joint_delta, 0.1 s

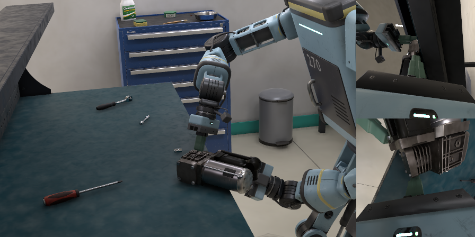R joints 85 32 -93 106 -129 60 -55, 474 -55 38, 30 29 -91, 62 66 42, 0. L joints 14 2 -49 69 35 63 16, 381 -6 0, 88 -21 43, 48 49 -73, 0. Torso joints 467. Base. Camera 712 1391 697, -12 -93 -34, -99 14 -5

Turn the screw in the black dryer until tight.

R500499500501499500501500 L502501502493501504506500 B500500500
